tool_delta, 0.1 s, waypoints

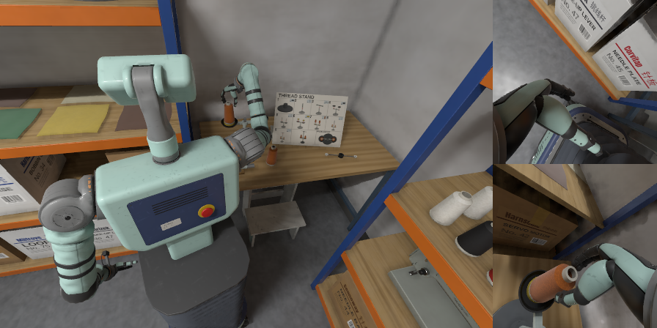R -51 604 1043, 2 100 1, -86 1 50, 51, tips 13 8 105, 17 71 105, 4 71 105. L -486 1151 448, 77 43 47, 56 -81 -18, 81, tips 13 10 103, 18 -89 104, 3 -89 105. Base. Camera 1657, 4 70 71, 100 -6 0

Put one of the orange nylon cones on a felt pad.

R498479470500500500513t500493500i500507500m500506500 L499500499500500500500 B500500500
